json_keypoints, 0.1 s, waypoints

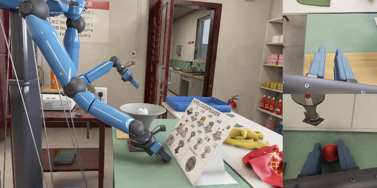R 678 -144 19, 65 34 -68, 47 -88 0, 31. L 461 351 276, 70 14 -70, 9 -99 -11, 22. Base. Camera 641 -1115 493, -10 98 -18, 99 11 5
{"right": {"points": [599.6, -184.9, 100.2, 665.7, -120.8, 19.0, 689.7, -166.4, 19.0]}, "left": {"points": [376.9, 334.7, 360.1, 463.1, 330.8, 274.1, 459.3, 371.9, 278.5]}, "base": [0.0, 0.0, 0.000]}

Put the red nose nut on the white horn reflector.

{"right": {"points": [599.9, -185.5, 120.2, 668.4, -125.9, 39.2, 687.0, -161.3, 38.8]}, "left": {"points": [376.8, 334.6, 380.0, 463.1, 330.8, 294.1, 459.3, 371.9, 298.5]}}
